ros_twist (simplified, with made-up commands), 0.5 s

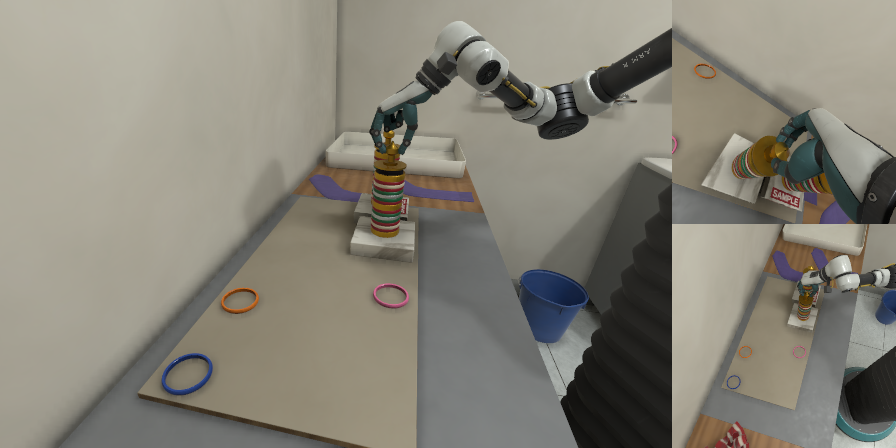R 453 -449 254, 1 0 -100, 88 -47 0, 23, tips 16 28 124, 23 66 125, 6 66 125, -10 43 56, -22 42 51. Base. Camera 733 240 438, -20 -87 -45, -98 21 2

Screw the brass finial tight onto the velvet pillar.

twist: {linear: {x: 0.003, y: 0.001, z: -0.001}, angular: {x: -0.01, y: 0.00, z: -0.51}}
gripper: {position: 0.026}
thumb: {thumb_x: 0.001, thumb_y: -0.031, thumb_z: 0.007}
index: {index_x: 0.002, index_y: 0.014, index_z: 0.002}
middle: {middle_x: 0.001, middle_y: 0.017, middle_z: 0.004}
ring: {ring_x: 0.000, ring_y: 0.000, ring_z: 0.000}
little: {little_x: 0.000, little_y: 0.000, little_z: 0.000}
cmd_vel: {linear: {x: 0.000, y: 0.000}, angular: {z: 0.000}}
